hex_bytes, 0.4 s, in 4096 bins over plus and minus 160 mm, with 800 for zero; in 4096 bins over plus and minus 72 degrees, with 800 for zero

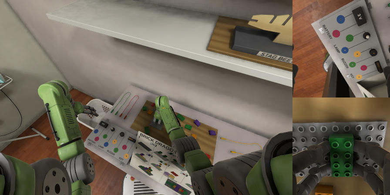R 98 861 407, 0 100 1, -43 1 -90, 24, tips 19 -19 145, 18 21 145, -18 21 145, -18 -20 146. L -357 611 290, 0 100 0, 81 0 58, 126, tips 18 74 147, 18 -74 147, -18 -74 147, -18 74 147. Base. Camera 895, 0 81 59, 100 0 0

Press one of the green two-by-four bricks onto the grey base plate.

7EB7D1710800800800E7B8016768C1800A1F949800A1E94B8005F693881F81480F800800800000800800800800800800800800800800800800800800800
